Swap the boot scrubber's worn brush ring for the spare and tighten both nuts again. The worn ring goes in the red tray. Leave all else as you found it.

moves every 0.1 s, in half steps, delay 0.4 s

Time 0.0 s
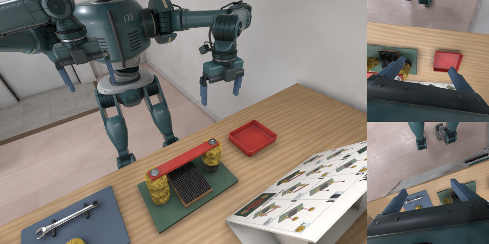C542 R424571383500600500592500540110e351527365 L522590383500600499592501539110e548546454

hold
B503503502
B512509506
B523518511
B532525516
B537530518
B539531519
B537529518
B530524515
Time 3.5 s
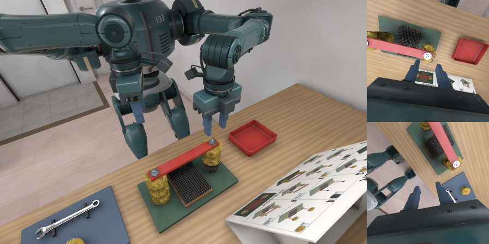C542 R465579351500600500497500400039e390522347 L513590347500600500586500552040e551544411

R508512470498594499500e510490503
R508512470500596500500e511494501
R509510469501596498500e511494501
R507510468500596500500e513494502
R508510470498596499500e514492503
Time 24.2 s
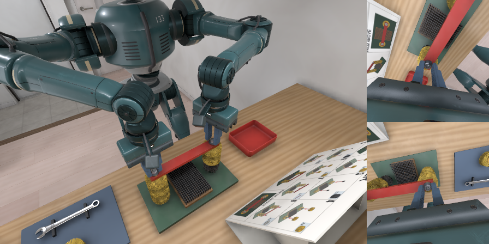C542 R473603325500600500407500463019e402530343 L512602348500600500444500583019e553549412

R500500500498616499500 L500500500500616500500
R500500500501614498500 L500500500500614500500
R500500500501612498500 L500500500500612500500
R500500500501604498500 L500500500500604500500
R500498500500584500481e510480507 L500500500500586500481
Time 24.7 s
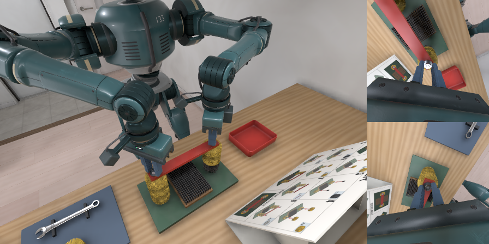C542 R473603325500600500421500561019e403526345 L512602348500600500543500590019e553549412

R500500500500546500500
R500500500500502500500 L500500500502502501500
R500500500500460500500 L500500500502460501500
R500500500500430500500 L500500500500430500500
R500500500500406500500 L500500500498406499500
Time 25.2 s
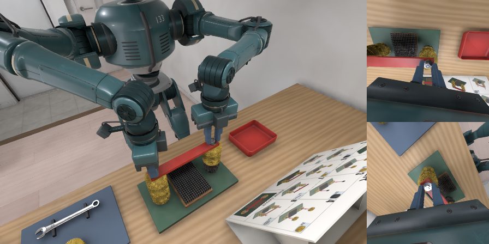C542 R473603325500600500497500600013e405522346 L512602348500600500597500523013e553549412

R500500500499392502500 L500500500498394499500
R500500500499388502500 L500500500500388500500
R500500500500386500500 L500500500500384500500
R500500500502386501500 L500500500500386500500
R500500500499386502500e497512496 L500500500500386500500
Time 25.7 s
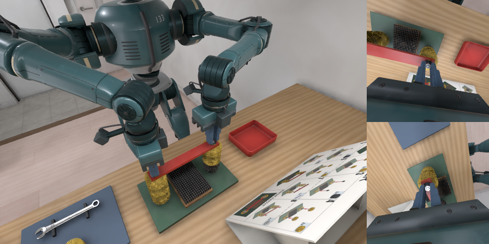C542 R473603325500600500447500585012e403525345 L512602348500600500572500569012e553549412

R500500500499386502500 L500500500501386498500
R500500500500386500500 L500500500501386498500
R499502502502384501500e495510497 L500500500499384497500e500492500
R499502502500386500500 L500500500498386499500
R499502502499386502500 L500500500498386499500
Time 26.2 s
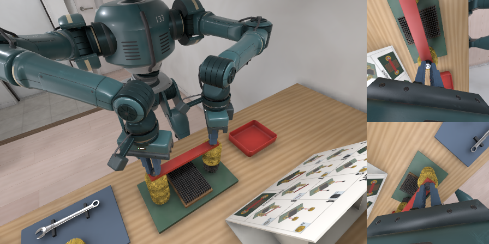C542 R473603325500600500400500497012e402529343 L512602348499600500477500597012e553550412

R499502502501386503500 L500500500500386500500
R499502502501384503500 L500500500500384500500
R499502502502384501500 L500500500500384500500
R499502502502386501500e496510498 L500500500501386498500
R499502502501386503500 L500500500501386498500
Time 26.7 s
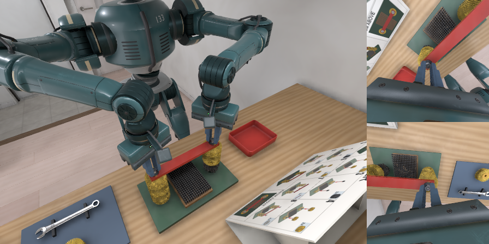C542 R473603325500600500443500418012e401532343 L512602348500600500408500539012e553549412

R501502503501386503500 L500500500498386499500
R501502503502386501500 L500500500498386499500
R501502503502386501500e498506499 L500500500500386500500
R499502502502386501500 L500500500500386500500e498488499
R501502503502386501500 L500500500500386500500
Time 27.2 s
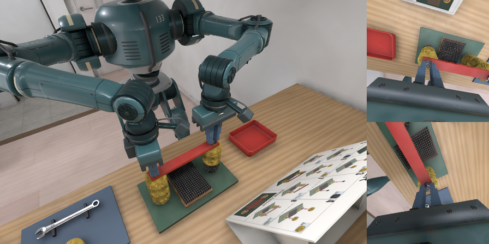C542 R473603325500600500551500414012e400536342 L512602348500600500426500433012e553548412

R501502503502386501500 L500500500500386500500
R501502503502396501500e498502499 L500500500501396498500
R501502503500412500500 L500500500501412498500
R501502503500448500500 L500500500500448500500
R501502503502480501500
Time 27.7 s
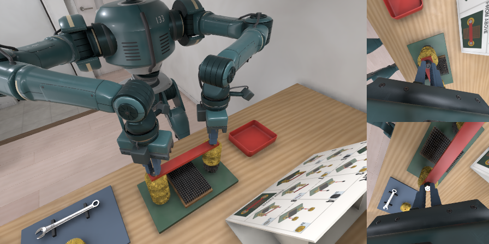C542 R473603325500600500600500499012e400538342 L512602348500600500520500402012e553547412

L500500500500498500500
hold
R500500500500500500500
hold
hold
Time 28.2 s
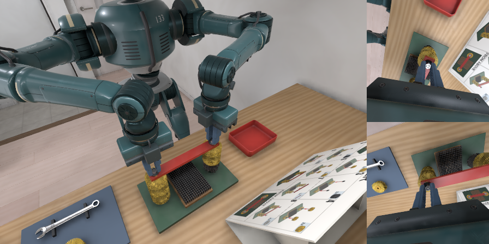C542 R473603325500600500587500549012e400538341 L512602348500600500566500424012e553546412

hold
R499500502500508500510 L500500500500506500510
R499502502500518500507 L499500502500518500507
R499502502500544500500 L497500501500544500500
R500500500500570500500 L500500500500570500500
R500500500500594500500 L500500500500592500500
R500500500500606500500 L500500500500606500500
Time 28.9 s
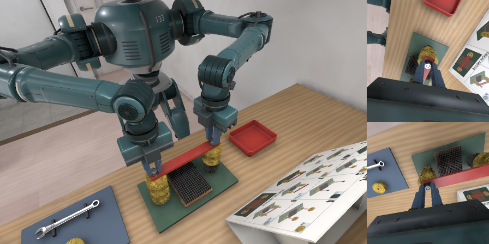C542 R473603325500600500590500544021e400538341 L512602348500600500561500421021e553546412

R500500500498612499500e501486503 L500500500502612501500
R500500500499616497500 L500500500502616501500
R502500501501616498500 L500500500499616502500
R500500500501614498500 L500500500499614502500
R501498498500614500500 L501500498500614500500
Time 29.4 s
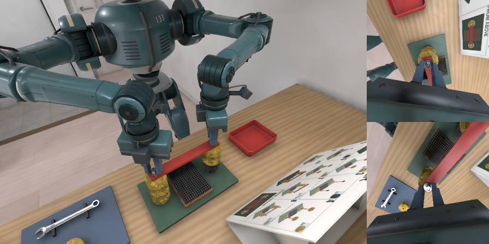C542 R473603325500600500593500464019e400537342 L512602348500600500484500401019e553547412

R500500500500616500500e503484504 L500500500500614500500
R500500500500614500500 L500500500500614500500
R500500500498614499500 L500502500500616500500
R500500500498614499500 L500502500502616501500
R500500500501614498500 L500500500502614501500
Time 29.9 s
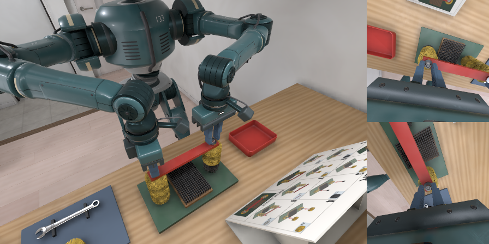C542 R473603325500600500516501401019e401534342 L512601348500600500407500464019e553548412

R500500500501614498500e503484504 L500500500499614502500
R500498500500616500500 L500500500499616502500
R500498500500616500500 L500500500500616500500
R500500500498616499500 L500500500500614500500
R498500499498614499500 L500500500502614501500
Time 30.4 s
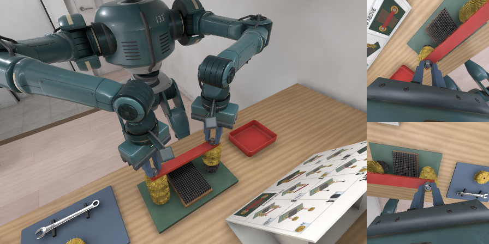C542 R473603325500600500424501435019e401532343 L512602348500600500421500562019e553548412

R500500500501614498500e506484505 L500500500502614501500
R500500500501616498500 L500500500500616500500
R501500498500614500500 L500500500500614500500
R500500500500614500500 L500498500500614500500
R500500500500612500500 L500500500500612500500
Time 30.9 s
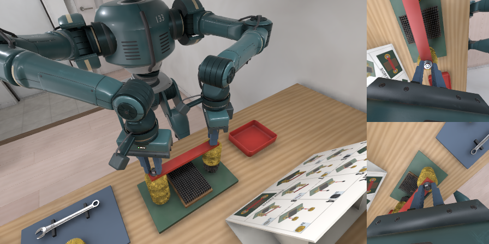C542 R473603326500600500406500534019e402528344 L512602348500600500514500599019e553549412

R500498500501604498500 L500500500502604501500
R500500500501586498481 L500500500502586501481
R500500500500546500500 L500500500500546500500
R500500500500502500500 L500500500500502500500
R500500500500464500500e500500500 L498500499500460500500
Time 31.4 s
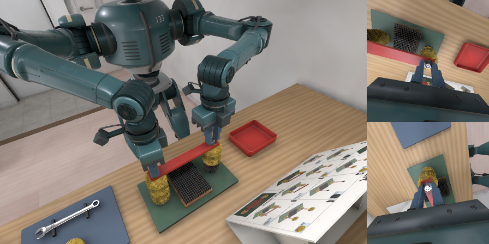C542 R473603326500600500470500595019e404525345 L512602348500600500587500549019e553549412

R500500500500436500500 L498500499500430500500
R500500500499412502500 L500500500498408499500
R499500502499398502500 L500500500498394499500
R499500502500394500500 L500500500500386500500
R499500502502394501500 L500500500500388500500
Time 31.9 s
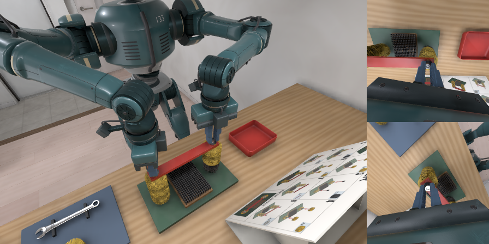C542 R473603325500600500474500597012e404524345 L512602348500600500588500547012e552549412

R499500502501394503500 L500500500498388499500
R499500502499392502500e497510496 L500500500498384499500e502492501
R499500502500394500500 L500500500500386500500
R499502502502394501500 L500500500500386500500
R499502502501394503500 L499500502501386498500
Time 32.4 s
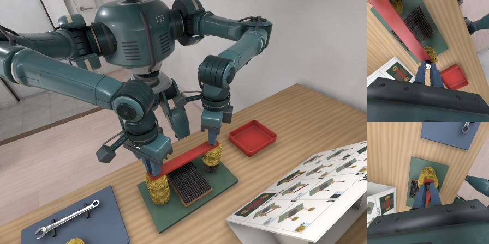C542 R473603325500600500410500544012e402527344 L512601348500600500519500598012e553549412

R498502504501392503500 L499500502501386498500
R498502504502394501500e496508498 L499500502500388500500
R498502504502394501500 L499500502500388500500
R498502504499394502500 L499500502500386500500
R498502504499394502500 L499500502501386498500
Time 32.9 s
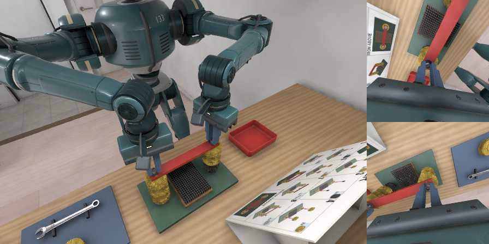C542 R473603325500600500418500443012e401532343 L512601348500600500419500558012e553548412

R499502502501392503500 L499500502501386498500
R499502502502392501500e501506498 L499500502500386500500
R499502502502394501500 L499500502500386500500
R499502502501394503500 L497500501500386500500
R499502502501392503500 L497500501500386500500
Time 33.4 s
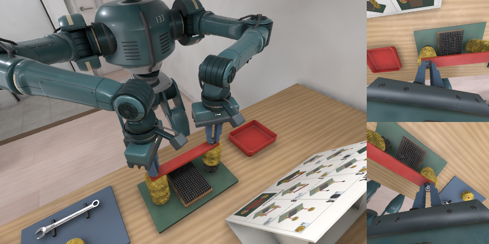C542 R473603325500600499490499401012e400534342 L512601348500600500405500470012e553548412

R499502502502394501500 L497500501500388500500
R499500502502394501500 L497498501500388500500
R499500502502394501500e498504499 L497498501500388500500e496490498
R499498502500404500500 L497496501500398500500
R499496502500420500500 L498494499500414500500
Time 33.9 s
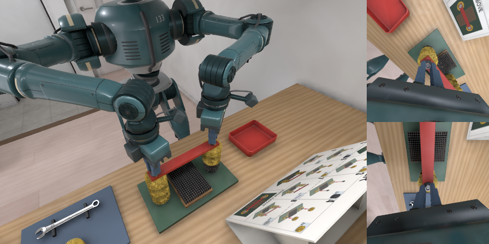C542 R473602325500600500582500442012e400537342 L512601348500600499486499401012e553547412

R500496500500452500500 L498496499500450500500
L500498500500482500500
hold
hold
R494484499500498500500 L502486505
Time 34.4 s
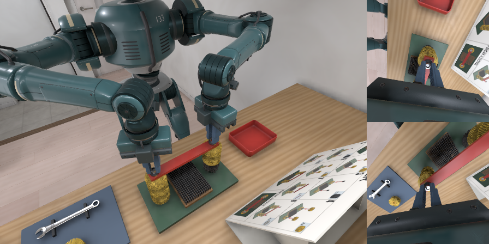C542 R473602325500600500599500515012e400538342 L512601348500600500562500421012e553546412

R484472496500496500500 L506470514500504500500
R455476491500488500500 L515468537500512500500
R429494485500480500500 L525484557500518500500
R415518478500476500500 L531520564502520501500
R417540479501478503500 L528556561502520501500
R438568485501484503500e454522508 L523584552502516501500
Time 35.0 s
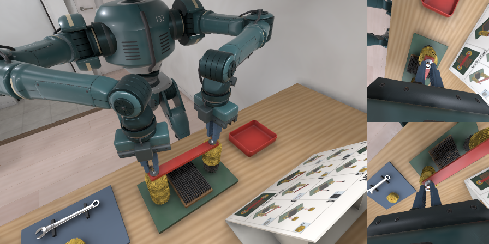C542 R471598325500600500598500518012e395536342 L513597350500600500561500421012e556543415

R460590491500488500500 L519596543500514500500
R479600494 L516598535500512500500
R485606495500496500500 L513600531500510500500
R491602496 L513598529500508500500
R492600498 L513596529500508500500
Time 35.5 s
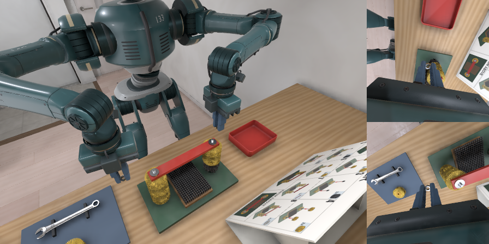C542 R452608320500600500593500535012e381542344 L520608365500600500547500412012e566551426

R494584499498498499500 L510580521500506500500
R496564498 L505562512500504500500e498522504
R500540500 L502540505
R500524500 L501524503
R500510500
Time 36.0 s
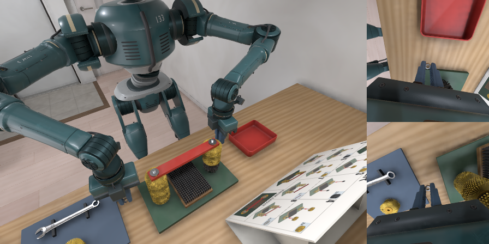C542 R448635320500600501592500538012e382554343 L524634373500600500539500408012e569563431

R500504500 L500504500
hold
hold
R500500500
hold
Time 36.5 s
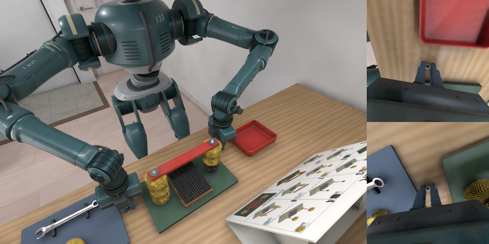C542 R448643319501600500592500539012e383556343 L524642374500600500538500408012e568565431

hold
hold
R500500500500500500514 L500500500500500500514
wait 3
R499492502500498500500 L498492499
R496474504500496500500 L494470499
R488450510496490498540 L487444500500500500524
